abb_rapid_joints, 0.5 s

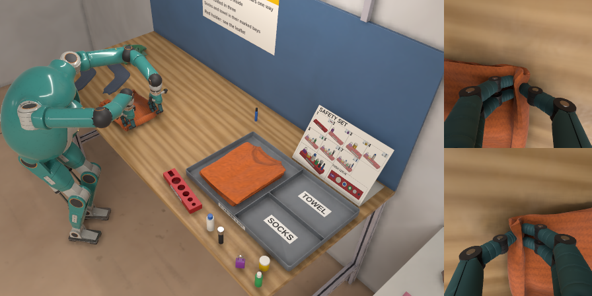R joints 113 28 -90 96 -80 67 129, 385 86 20, -13 12 -98, -75 63 17, 5, tips 0 -10 142, 12 12 145, -12 13 145. L joints 87 59 -65 94 -95 96 13, 504 231 20, -12 11 -99, 76 -63 -16, 5, tips 0 10 142, 12 -13 144, -12 -12 144. Torso joints 426. Base. Camera 1087 -1626 1488, -8 73 -68, 99 10 -1
T_ROB_R: MoveAbsJ [112.6,28.1,-89.9,96.4,-79.7,67.5,129.1], vmax, fine, tool0;
T_ROB_R: g_MoveTo 5.3;
T_ROB_R: Set_thumb [0.0,-10.0,142.2];
T_ROB_R: Set_index [11.5,12.3,144.6];
T_ROB_R: Set_middle [-11.5,12.6,145.0];
T_ROB_L: MoveAbsJ [86.9,59.4,-65.0,93.5,-94.8,96.0,13.5], vmax, fine, tool0;
T_ROB_L: g_MoveTo 4.7;
T_ROB_L: Set_thumb [0.0,9.5,142.3];
T_ROB_L: Set_index [11.5,-12.5,144.2];
T_ROB_L: Set_middle [-11.5,-12.0,144.5];
Set_torso [426.4];
Set_base [0.0,0.0,0.0];

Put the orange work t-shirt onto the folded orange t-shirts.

T_ROB_R: MoveAbsJ [113.0,27.9,-89.7,96.7,-79.5,67.8,129.6], vmax, fine, tool0;
T_ROB_R: g_MoveTo 0.0;
T_ROB_R: Set_thumb [0.0,4.0,135.2];
T_ROB_R: Set_index [11.5,-0.2,139.6];
T_ROB_R: Set_middle [-11.5,-1.0,139.8];
T_ROB_L: MoveAbsJ [87.1,59.9,-64.8,94.1,-94.4,96.4,13.6], vmax, fine, tool0;
T_ROB_L: g_MoveTo 0.0;
T_ROB_L: Set_thumb [0.0,-5.5,135.3];
T_ROB_L: Set_index [11.5,-0.7,139.8];
T_ROB_L: Set_middle [-11.5,1.0,139.4];
